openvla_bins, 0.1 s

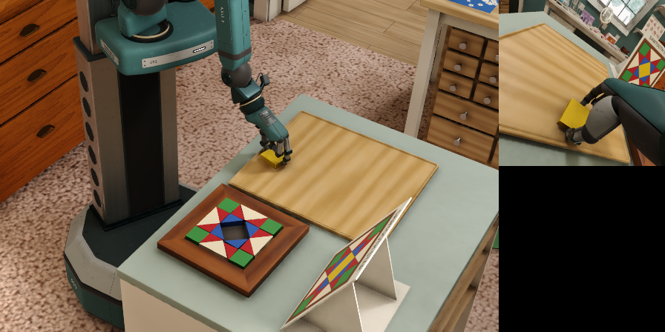R 67 -30 2085, 6 72 69, 66 49 -57, 34, tips 15 13 124, 15 79 125, 6 44 67. Base. Camera 1352, 4 -76 -65

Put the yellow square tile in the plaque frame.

128 128 128 129 131 129 51 128 128 128 128 128 128 128 128 128 128 128 128
